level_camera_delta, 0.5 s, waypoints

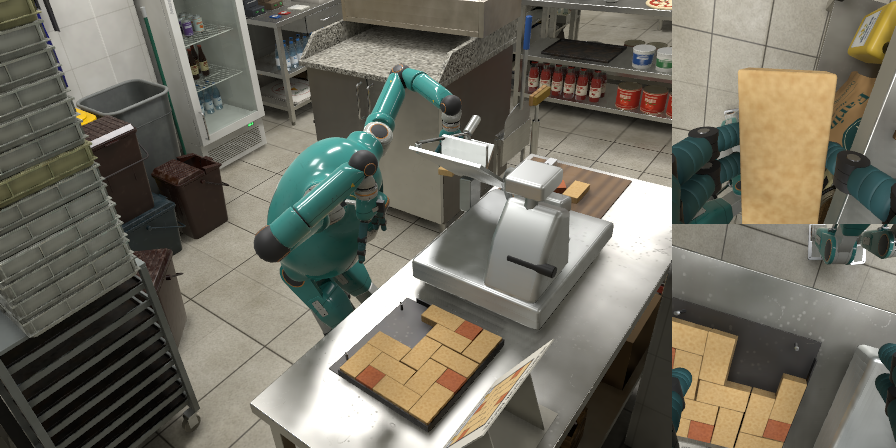R -13 929 1281, 0 100 0, 38 0 92, 126, tips 0 -75 146, 12 74 147, -12 74 147. L 305 1080 1922, 0 100 0, 84 0 -54, 49, tips 0 33 145, 12 -33 146, -12 -33 146. Base. Camera 1190, -6 56 83, 99 12 0

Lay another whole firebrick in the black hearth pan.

R499500500500500500500i500500500 L500498500500500500485t500474492i500521495m500521495 B456420501
